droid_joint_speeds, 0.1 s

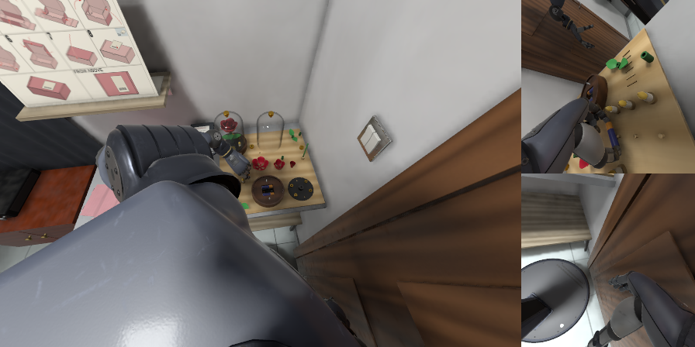R joints -46 5 -9 126 0 -68 3, 153 -164 807, -43 0 -90, 89 15 -43, 96, tips 15 -12 123, 21 106 124, 4 106 125, -13 107 122, -28 104 102. L joints -34 50 9 90 102 -58 -132, 297 420 824, 40 -1 -92, 5 100 1, 29, tips 15 -16 124, 15 -76 125, 7 -44 68, -10 -41 60, -21 -40 54. Torso joints 843. Base. Head 51 60. Camera 92 52 1537, 31 38 -87, 77 -63 0

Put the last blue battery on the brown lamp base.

[0.00, 0.00, 0.00, 0.01, 0.00, -0.01, 0.00, 0.00, 0.000, 0.000, 0.000, 0.000, 0.000, 0.000, 0.000, 0.000, 0.000, 0.000, 0.000, 0.000, 0.000, 0.000, 0.000, -0.05, 0.24, -0.02, 0.10, 0.14, -0.10, 0.01, 0.86, 0.000, 0.000, 0.000, 0.000, 0.000, 0.000, 0.000, 0.000, 0.000, 0.000, 0.000, 0.000, 0.000, 0.000, 0.000, -0.002, 0.000, 0.000, 0.00, 0.00, 0.00]
